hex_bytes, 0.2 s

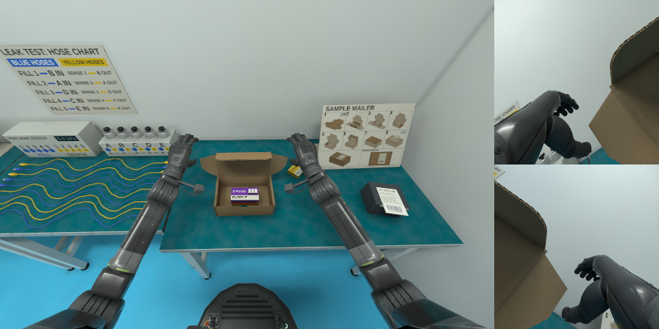R 174 487 516, -17 58 80, -12 -82 56, 69, tips 15 5 124, 21 88 126, 4 88 125, -13 89 121, -27 89 109. L -205 483 510, 12 57 81, -8 82 -56, 68, tips 15 -5 125, 21 -88 126, 4 -89 126, -13 -89 122, -27 -91 109. Base. Head 0 47. Camera 676, 0 74 67, 100 0 0

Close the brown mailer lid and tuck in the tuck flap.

7FB81181180080080048C8008008008008008008008008008008008008008008008008008008008008004B0800800800800800800800800800800800800800800800800800800800800
